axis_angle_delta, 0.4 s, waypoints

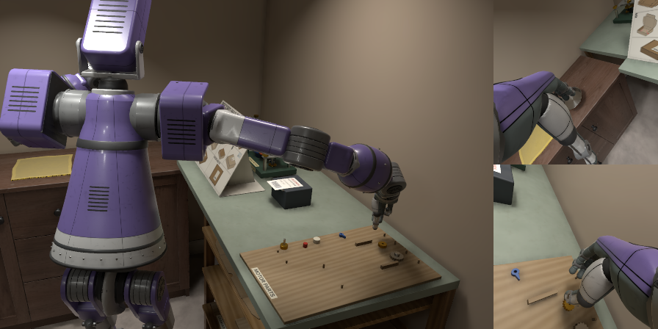R 117 -751 89, 0 0 -100, 93 -37 0, 30, tips 15 24 124, 24 69 126, 6 69 125, -10 40 66. L 496 175 245, 0 0 -100, -100 0 0, 96, tips 15 12 123, 21 -106 124, 4 -106 125, -13 -107 122. Base. Camera -971 -353 725, 92 1 -39, 3 -100 4

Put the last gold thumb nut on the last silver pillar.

right position: -2.1 -2.7 -1.8; rotation: -0.05 0.03 -1.00 8.3; gripper: 3.0; thumb: -0.1 0.0 0.0; middle: -0.1 -0.1 0.0; ring: 0.0 0.1 0.0
left position: 0.0 0.0 -0.1
base: 0.0 0.0 0.0
